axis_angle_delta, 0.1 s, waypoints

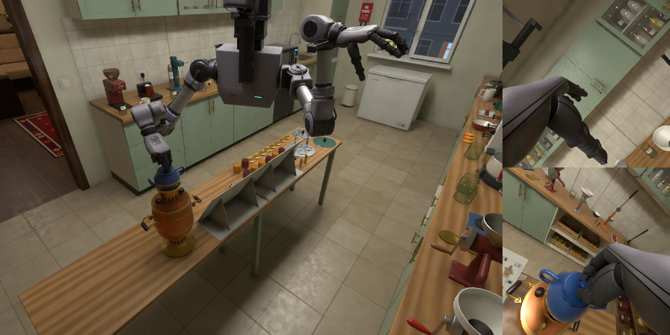R 439 -274 486, 2 1 -100, 60 80 2, 11, tips 15 32 124, 21 59 125, 5 57 125, -12 43 56, -28 40 51. L 511 433 955, 27 67 -69, -50 -51 -69, 96, tips 15 12 123, 26 -105 124, 5 -106 125, -16 -106 122, -40 -102 103. Base. Camera 1314 210 1117, -82 -12 -55, -16 99 4

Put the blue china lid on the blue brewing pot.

right position: 0.0 0.0 0.0; rotation: -0.50 0.75 -0.43 0.1; gripper: 0.6; thumb: 0.0 0.1 0.0; index: 0.0 -0.1 -0.1; middle: 0.0 0.0 0.0; ring: 0.0 0.0 0.0; little: 0.0 0.0 0.1
left position: 0.0 0.0 0.0
base: 0.0 0.0 0.0
